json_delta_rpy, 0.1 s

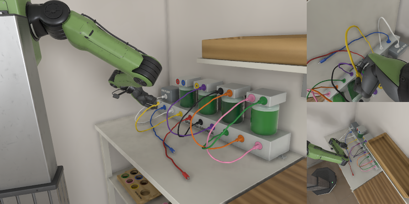R 217 -521 191, -56 -78 -26, 69 -27 -68, 2, tips 16 35 106, 20 59 108, 6 45 62, -10 43 56. Base. Camera -797 -334 508, 95 -16 -28, -18 -98 -6

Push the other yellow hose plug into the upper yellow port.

{"arm": {"position": {"x": 10.2, "y": -18.1, "z": 4.1}, "rotation": {"roll": -0.2, "pitch": 4.5, "yaw": 1.5}, "grip": 0.00, "thumb": {"thumb_x": 0.5, "thumb_y": 2.0, "thumb_z": -2.0}, "index": {"index_x": 0.6, "index_y": -1.7, "index_z": -2.4}}}
